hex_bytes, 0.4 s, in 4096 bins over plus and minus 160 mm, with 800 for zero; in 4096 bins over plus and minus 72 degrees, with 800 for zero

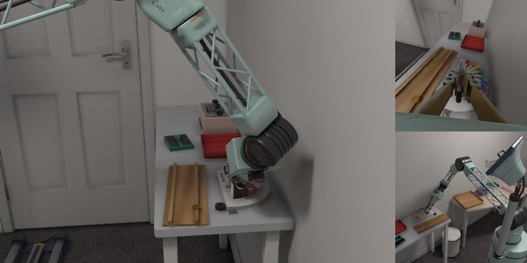R 93 567 1190, -18 59 79, 97 0 23, 10. Base. Camera 649, -1 35 94, 100 2 0

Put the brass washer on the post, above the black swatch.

800800800800800800E7C800800800
